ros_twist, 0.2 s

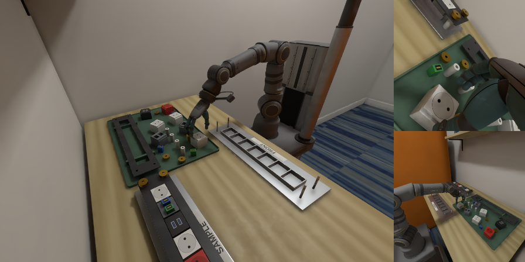R 504 47 72, 0 0 -100, 99 13 0, 63, tips 13 2 105, 18 77 105, 3 77 105. Base. Camera 790 554 453, -40 -73 -55, -87 50 -3

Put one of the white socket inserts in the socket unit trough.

twist: {linear: {x: 0.002, y: 0.000, z: -0.071}, angular: {x: 0.00, y: 0.00, z: 0.00}}
gripper: {position: 0.063}
thumb: {thumb_x: 0.000, thumb_y: 0.000, thumb_z: 0.000}
index: {index_x: 0.000, index_y: 0.000, index_z: 0.000}
middle: {middle_x: 0.000, middle_y: 0.000, middle_z: 0.000}
cmd_vel: {linear: {x: 0.000, y: 0.000}, angular: {z: 0.00}}
